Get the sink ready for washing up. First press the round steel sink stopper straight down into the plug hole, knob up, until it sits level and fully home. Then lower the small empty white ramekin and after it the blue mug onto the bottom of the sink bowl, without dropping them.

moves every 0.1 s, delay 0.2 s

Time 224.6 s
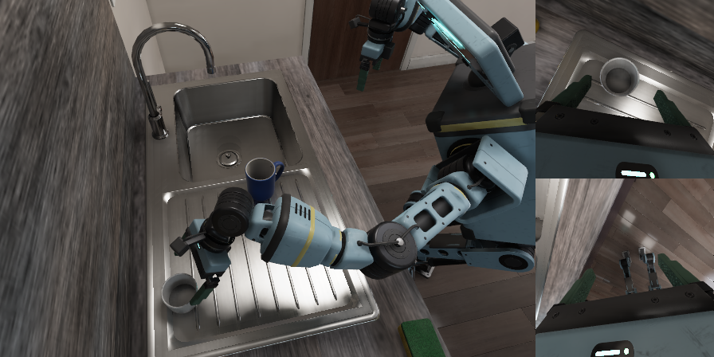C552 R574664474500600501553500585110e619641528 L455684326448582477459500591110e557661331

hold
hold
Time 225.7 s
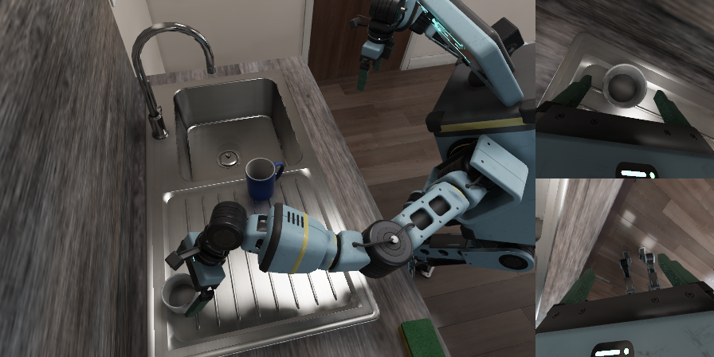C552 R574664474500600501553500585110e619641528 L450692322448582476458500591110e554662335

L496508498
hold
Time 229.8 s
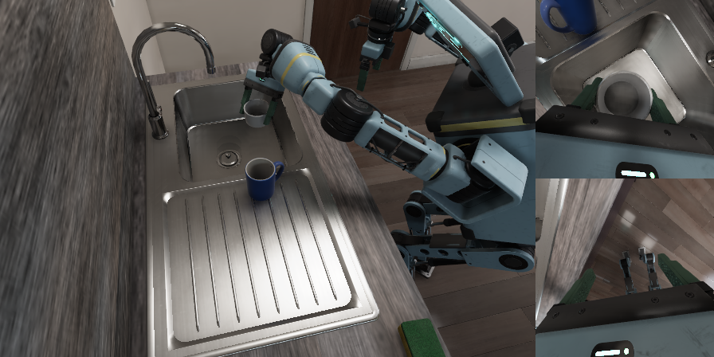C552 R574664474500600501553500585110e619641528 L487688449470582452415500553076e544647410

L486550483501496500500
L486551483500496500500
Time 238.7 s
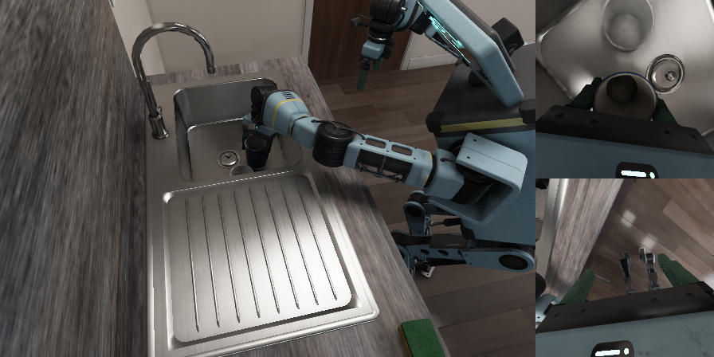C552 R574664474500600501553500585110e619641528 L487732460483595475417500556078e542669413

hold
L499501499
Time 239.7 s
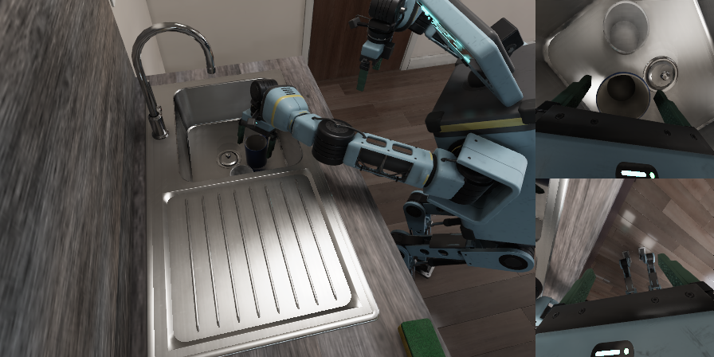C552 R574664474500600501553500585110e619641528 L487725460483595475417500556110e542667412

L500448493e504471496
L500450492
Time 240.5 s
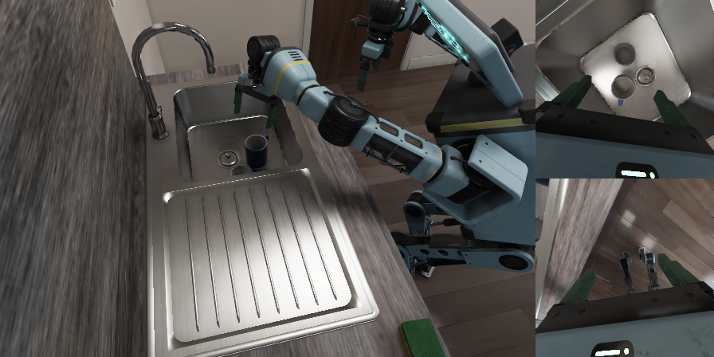C552 R574664474500600501553500585110e619641528 L487687456483595475417500556110e545647411

hold
hold
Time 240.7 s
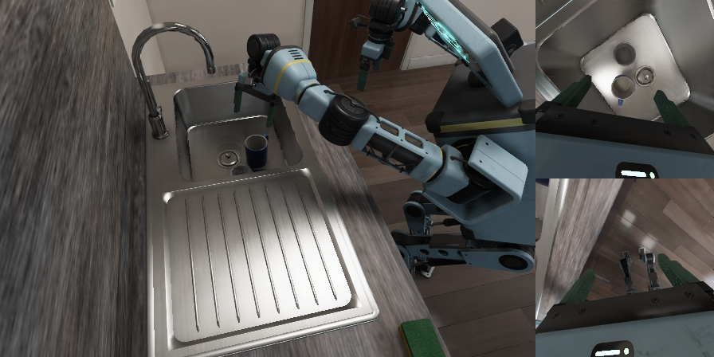C552 R574664474500600501553500585110e619641528 L487687456483595475417500556110e545647411

hold
hold
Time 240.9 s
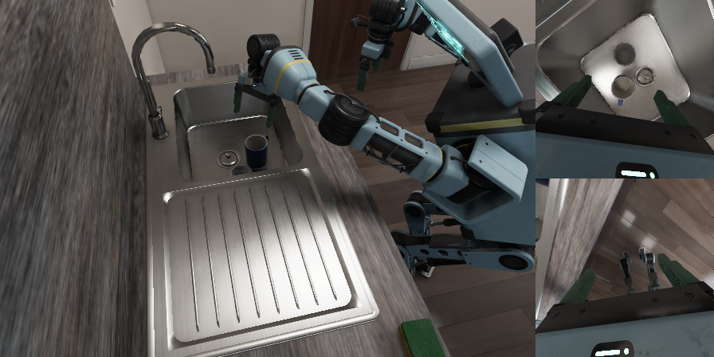C552 R574664474500600501553500585110e619641528 L487687456483595475417500556110e545647411

hold
hold
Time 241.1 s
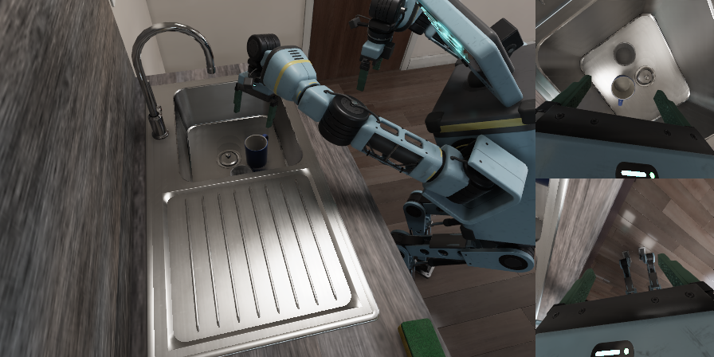C552 R574664474500600501553500585110e619641528 L487687456483595475417500556110e545647411

hold
hold
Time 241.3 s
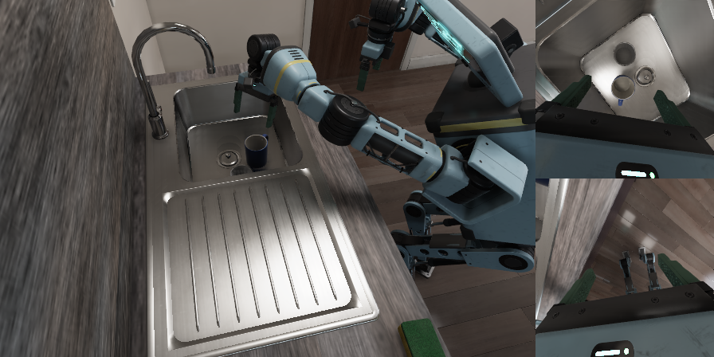C552 R574664474500600501553500585110e619641528 L487687456483595475417500556110e545647411

done
